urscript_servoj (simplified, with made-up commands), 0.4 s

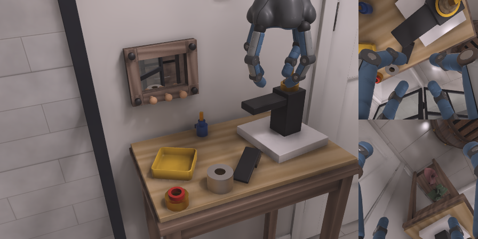R joints 51 45 -106 115 43 -97 -23, 496 -89 167, 0 0 -100, 0 100 0, 195, tips 0 -110 179, 109 0 179, 0 109 179, -109 0 179. L joints -46 72 107 112 -66 -81 26, 582 338 247, 1 1 -100, 11 -99 -1, 62, tips 0 41 178, 41 0 179, 0 -41 179, -41 0 179. Torso joints 541. Base. Camera 112 815 485, 79 -39 -46, -48 -88 -7
right: servoj([0.8988, 0.7828, -1.8489, 1.9993, 0.7510, -1.6892, -0.4056])
right: rq_move(0)
right: set_thumb([0.000, -0.110, 0.179])
right: set_index([0.109, 0.000, 0.179])
right: set_middle([0.000, 0.109, 0.179])
right: set_ring([-0.109, 0.000, 0.179])
left: servoj([-0.7981, 1.2504, 1.8672, 1.9489, -1.1496, -1.4177, 0.4538])
left: rq_move(174)
left: set_thumb([0.000, 0.041, 0.178])
left: set_index([0.041, 0.000, 0.179])
left: set_middle([0.000, -0.041, 0.179])
left: set_ring([-0.041, 0.000, 0.179])
set_torso([0.541])
set_base([0.000, 0.000, 0.0000])

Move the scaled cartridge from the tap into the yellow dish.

left: servoj([-0.9194, 1.2765, 1.8490, 1.8312, -1.2022, -1.3892, 0.6310])
left: set_index([0.042, 0.000, 0.179])
set_base([0.000, 0.000, -0.0001])
